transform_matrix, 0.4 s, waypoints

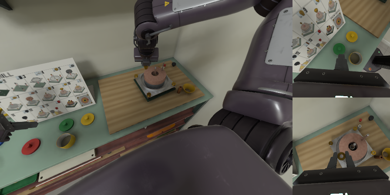R 541 -248 1098, 45 -22 -87, -45 -89 -1, 25. L 482 342 1016, 25 -43 -87, -87 -50 0, 0. Base. Head -27 54. Camera 120 -31 1438, 51 -27 -82, -46 -89 0
right matrix: 0.775 -0.446 0.447 0.541 -0.390 -0.895 -0.218 -0.248 0.497 -0.005 -0.868 1.098; gripper: 0.025
left matrix: 0.433 -0.865 0.254 0.482 -0.750 -0.502 -0.432 0.342 0.501 -0.004 -0.866 1.016; gripper: 0.000
base: 0.000 0.000 0.000
head: -0.476 0.951

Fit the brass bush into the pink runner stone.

right matrix: 0.805 -0.369 0.464 0.541 -0.322 -0.930 -0.180 -0.318 0.498 -0.004 -0.867 1.078; gripper: 0.000
left matrix: 0.433 -0.865 0.253 0.482 -0.751 -0.501 -0.430 0.341 0.499 -0.004 -0.866 1.016
base: 0.000 0.000 -0.001
